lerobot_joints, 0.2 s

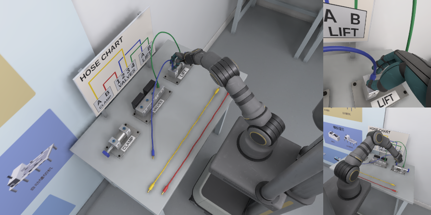R joints 9 52 -25 86 -78 -23 127, 618 -218 95, 36 35 -87, 69 -72 0, 26, tips 13 20 104, 20 59 106, 5 59 106. Torso joints 579. Base. Camera 110 510 1152, 33 -38 -86, -82 -56 -7
{"j1.pos": 9.4, "j2.pos": 52.0, "j3.pos": -25.0, "j4.pos": 86.2, "j5.pos": -78.2, "j6.pos": -23.1, "j7.pos": 127.0, "grip.pos": 32, "thumb_x.pos": 12.6, "thumb_y.pos": 20.0, "thumb_z.pos": 104.1, "index_x.pos": 19.9, "index_y.pos": 58.6, "index_z.pos": 105.7, "middle_x.pos": 5.1, "middle_y.pos": 58.8, "middle_z.pos": 105.7, "t1.pos": 579.2, "forward.pos": 0.0, "left.pos": 0.0, "turn_left.pos": 0.0}

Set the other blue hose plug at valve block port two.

{"j1.pos": 10.0, "j2.pos": 49.9, "j3.pos": -25.4, "j4.pos": 89.4, "j5.pos": -75.4, "j6.pos": -24.7, "j7.pos": 121.7, "grip.pos": 32, "thumb_x.pos": 12.4, "thumb_y.pos": 19.6, "thumb_z.pos": 104.5, "index_x.pos": 19.6, "index_y.pos": 58.8, "index_z.pos": 105.9, "middle_x.pos": 5.2, "middle_y.pos": 58.7, "middle_z.pos": 105.7, "t1.pos": 579.2, "forward.pos": 0.1, "left.pos": 0.0, "turn_left.pos": 0.0}
